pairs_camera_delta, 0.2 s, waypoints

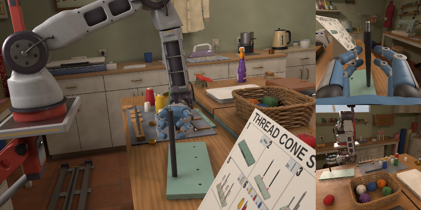R 40 69 826, -19 34 -92, -98 0 21, 26, tips 19 -21 147, 18 21 147, -18 21 147, -18 -21 147. Base. Camera 458, -8 -96 -27

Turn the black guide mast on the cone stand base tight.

position x=+1 y=-5 z=+2 rotation rx=+12.0 ry=+2.9 rz=-2.4 grip=+1 thumb thumb_x=+0 thumb_y=+0 thumb_z=+0 index index_x=+0 index_y=+0 index_z=+0 middle middle_x=+0 middle_y=+0 middle_z=+0 ring ring_x=+0 ring_y=-1 ring_z=-1 | base forward=+0 left=+0 turn_left=+0.0
